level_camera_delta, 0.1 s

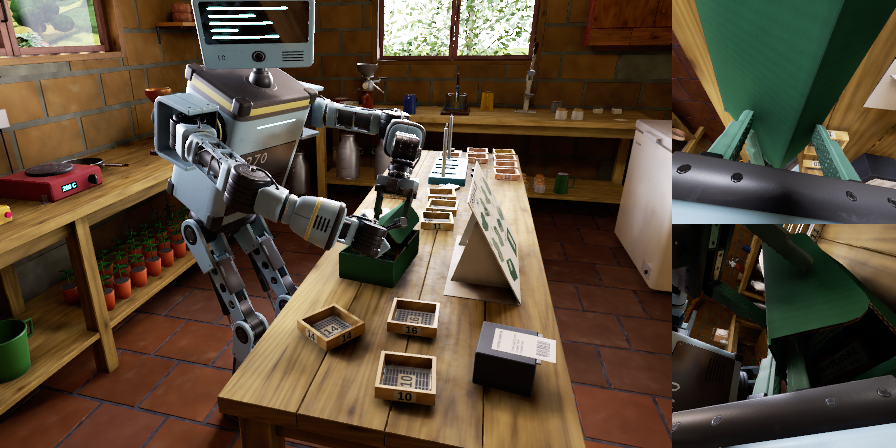R 88 507 1224, 9 31 95, 58 75 -30, 8. L 142 486 1256, -22 91 -36, 88 3 -47, 70. Base. Camera 1406, -1 37 93, 100 2 0

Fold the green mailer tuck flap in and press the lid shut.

R501499499500500498499 L494505503501500501499
